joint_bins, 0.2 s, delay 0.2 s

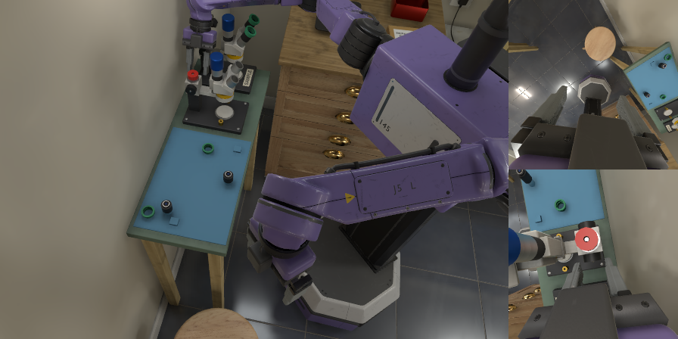R joints 111 113 67 88 -46 -93 -45, 346 -620 144, 29 31 -91, 72 -69 0, 43. L joints 144 -1 23 63 18 -101 52, 576 113 405, 0 0 -100, 0 -100 0, 94. Torso joints 787. Camera 749 259 1012, -34 -44 -83, -85 53 6

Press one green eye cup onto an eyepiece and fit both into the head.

122 122 155 138 138 93 146 116 128 128 128 128 128 128 128 255 128
